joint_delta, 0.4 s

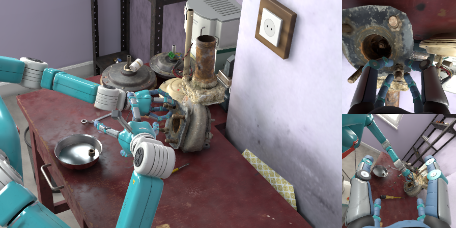R joints 32 54 22 117 -57 85 -102, 372 -269 377, 16 94 -29, 96 -23 -19, 126, tips 0 -73 123, 72 0 123, 0 72 123, -72 0 123. L joints 59 25 -57 83 -5 -51 34, 679 55 121, 93 -22 -30, -10 63 -77, 36, tips 0 25 123, 25 0 123, 0 -25 123, -25 0 123. Torso joints 369. Camera -98 -1242 1227, 41 68 -60, 87 -49 5

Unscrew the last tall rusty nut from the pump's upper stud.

R498499500500499500498500 L636559286502536491208500t500500499i500500500m500499500r500500500 T501
